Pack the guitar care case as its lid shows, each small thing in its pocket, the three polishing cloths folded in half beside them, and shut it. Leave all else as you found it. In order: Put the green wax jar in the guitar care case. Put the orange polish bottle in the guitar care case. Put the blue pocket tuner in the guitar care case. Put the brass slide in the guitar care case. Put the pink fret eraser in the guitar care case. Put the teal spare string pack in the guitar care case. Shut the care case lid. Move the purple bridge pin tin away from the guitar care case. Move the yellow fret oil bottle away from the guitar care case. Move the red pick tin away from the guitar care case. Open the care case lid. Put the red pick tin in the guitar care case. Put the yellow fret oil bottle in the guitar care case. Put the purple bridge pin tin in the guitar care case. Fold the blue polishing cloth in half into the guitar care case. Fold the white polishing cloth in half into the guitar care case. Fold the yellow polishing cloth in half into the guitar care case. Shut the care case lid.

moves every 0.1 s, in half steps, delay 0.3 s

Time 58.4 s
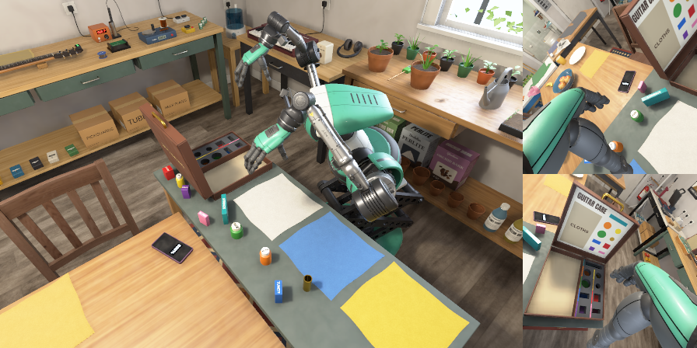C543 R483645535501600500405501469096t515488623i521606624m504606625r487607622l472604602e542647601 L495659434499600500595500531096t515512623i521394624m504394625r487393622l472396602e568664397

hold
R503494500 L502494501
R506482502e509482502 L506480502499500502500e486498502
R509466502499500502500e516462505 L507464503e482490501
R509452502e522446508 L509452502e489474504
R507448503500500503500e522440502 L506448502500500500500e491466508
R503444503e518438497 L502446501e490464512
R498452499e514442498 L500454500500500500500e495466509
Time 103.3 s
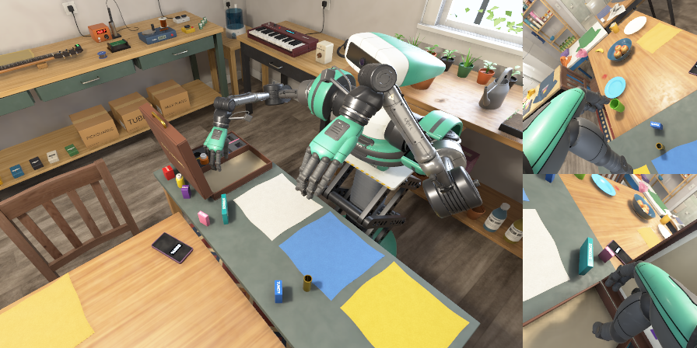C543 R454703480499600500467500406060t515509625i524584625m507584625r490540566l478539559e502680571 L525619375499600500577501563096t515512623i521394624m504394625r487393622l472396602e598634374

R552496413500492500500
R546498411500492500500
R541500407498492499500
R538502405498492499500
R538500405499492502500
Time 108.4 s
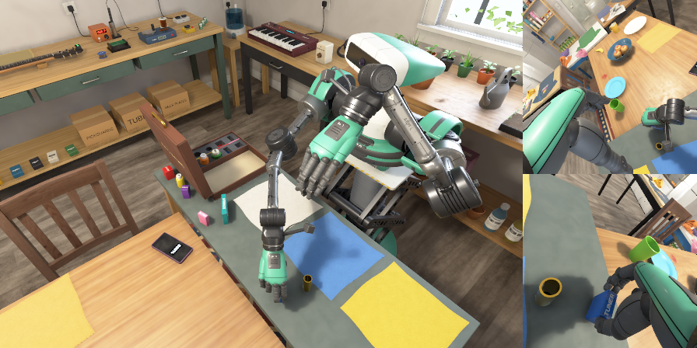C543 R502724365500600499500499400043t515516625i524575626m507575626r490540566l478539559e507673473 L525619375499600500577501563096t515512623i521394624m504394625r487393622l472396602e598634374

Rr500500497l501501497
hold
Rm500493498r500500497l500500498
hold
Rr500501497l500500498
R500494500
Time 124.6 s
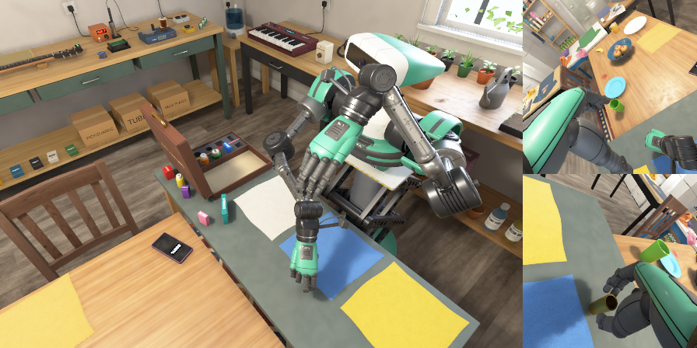C543 R524724371500600500489500401032t515523624i524570625m506570625r490540566l478539560e505680478 L525619375499600500577501563096t515512623i521394624m504394625r487393622l472396602e598634374

Rt500504500i500495500m500495500
Rt500504500i500495500m499500500
Rt500499500i500497500m500501500
Rt500506499i500498499m500497499r500500499l501500499
Rt501511497i499496498m500493498r500500497l501500497
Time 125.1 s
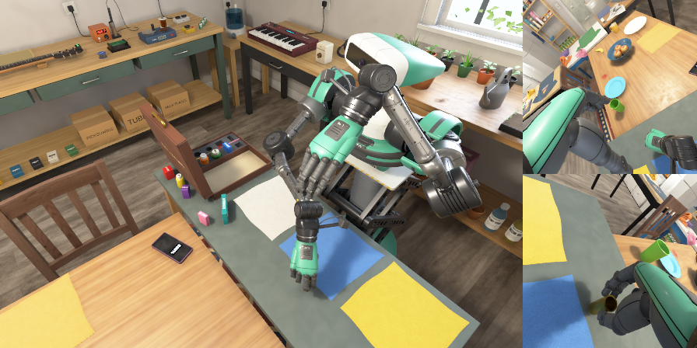C543 R524724371500600500489500401021t515527625i524562626m506564626r490540566l478539560e505680478 L525619375499600500577501563096t515512623i521394624m504394625r487393622l472396602e598634374

Rt501509498i499497499m500495499
Rt501510497i499496498m500495498r500500497l501500497
Rr500500497l501500497
Ri499495498r500500497
Rt501510497r500500497l500500498
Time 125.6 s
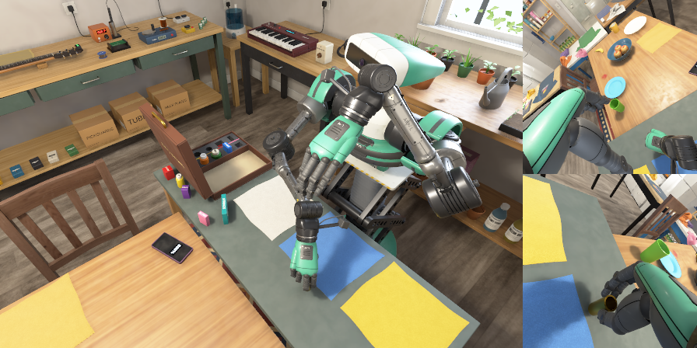C543 R524724371500600500489500401019t515529624i524562625m506564626r490540564l479539557e505680478 L525619375499600500577501563096t515512623i521394624m504394625r487393622l472396602e598634374

Rm500494498r500500497l500500498
Rl500500498
Rr499501498l500501498
hold
R502494501
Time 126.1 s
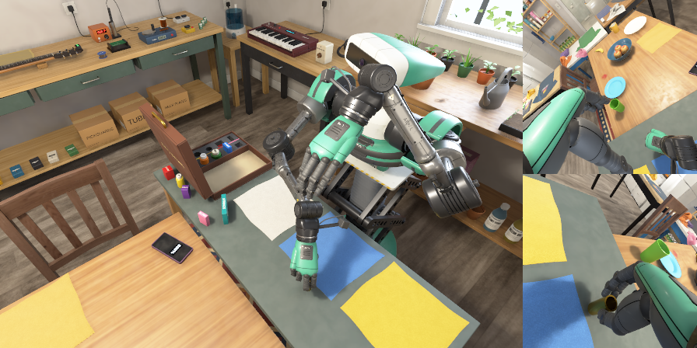C543 R524724371500600500489500401019t516529624i523561625m507563625r491539559l479539553e505680478 L525619375499600500577501563096t515512623i521394624m504394625r487393622l472396602e598634374

R502486501t500511498r500501499l500501499
R499470502
R499454502
R497440510t500511497r500501499l500501499
R492430519t501513496i499494499m499493497
R481436536500502500500t501514496r500501499
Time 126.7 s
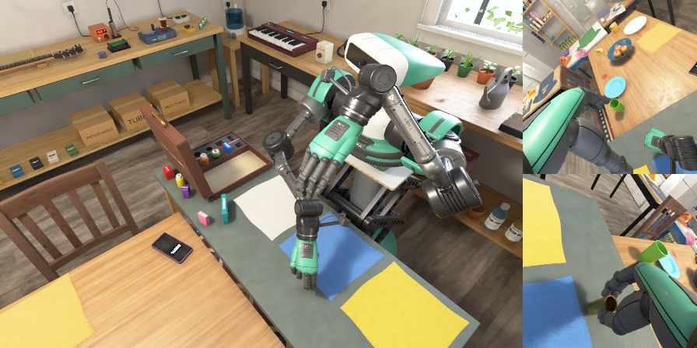C543 R524720371500600500489500401019t515529624i523561625m507564625r490541557l479541551e505678477 L525619375499600500577501563096t515512623i521394624m504394625r487393622l472396602e598634374

R473454556501504498500m499492497r500502499e461486543
R462472572501506498500e454496561
R456484583500508500500e454504573
R454492589500508500500e458508581
R453494591501508498500e462506585
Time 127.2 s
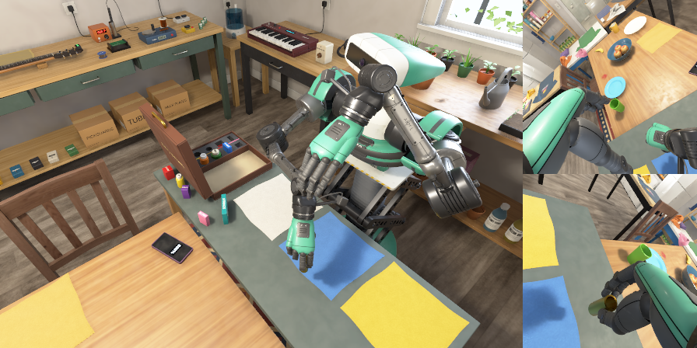C543 R521706379500600500488500401018t516529624i523562625m506564625r490542556l478542551e498674483 L525619375499600500577501563096t515512623i521394624m504394625r487393622l472396602e598634374

R453494591501508498500
R452496592503508500500
R452496592503506500500
R452494592503506500500
R455494592501508498500
